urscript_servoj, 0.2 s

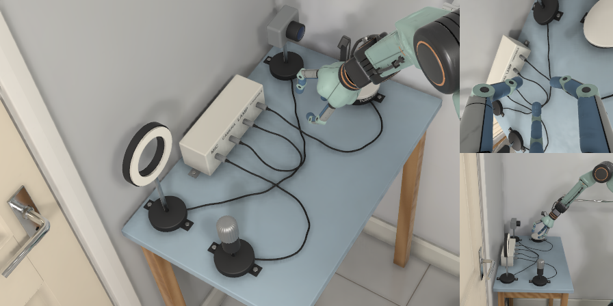R joints 50 44 94 -99 -23 -104, 470 -463 140, 57 -18 -80, -77 24 -60, 52, tips 0 -34 147, 30 17 146, -29 17 147. Torso joints 278. Base. Camera 193 566 1380, 26 -55 -79, -95 -28 -12
servoj([0.8674, 0.7610, 1.6415, -1.7214, -0.4093, -1.8131])
rq_move(162)
set_thumb([0.000, -0.034, 0.147])
set_index([0.030, 0.017, 0.146])
set_middle([-0.029, 0.017, 0.147])
set_torso([0.278])
set_base([0.000, 0.000, 0.0000])

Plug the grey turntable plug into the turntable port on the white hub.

halt
